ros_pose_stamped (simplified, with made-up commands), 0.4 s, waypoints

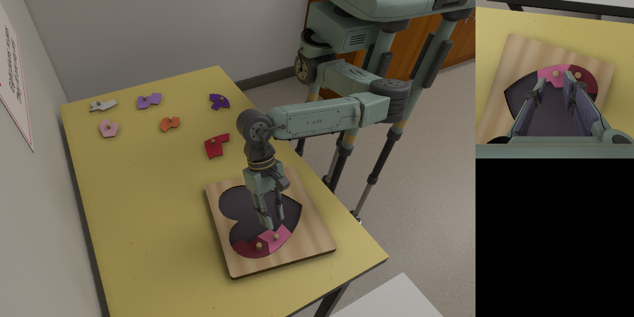R 585 440 93, -9 40 -91, 98 22 0, 31. Base. Camera 846 837 794, -26 -64 -73, -93 36 2
pose: {position: {x: 0.5850, y: 0.4396, z: 0.0933}, orientation: {x: -0.612, y: -0.763, z: -0.130, w: 0.163}}
gripper: {position: 0.0308}
base: {forward: 0.0000, left: 0.0000, turn_left: 0.000}

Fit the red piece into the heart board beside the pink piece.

pose: {position: {x: 0.5932, y: 0.3633, z: 0.0967}, orientation: {x: -0.831, y: -0.517, z: -0.175, w: 0.111}}
gripper: {position: 0.0697}
base: {forward: 0.0006, left: -0.0002, turn_left: 0.000}
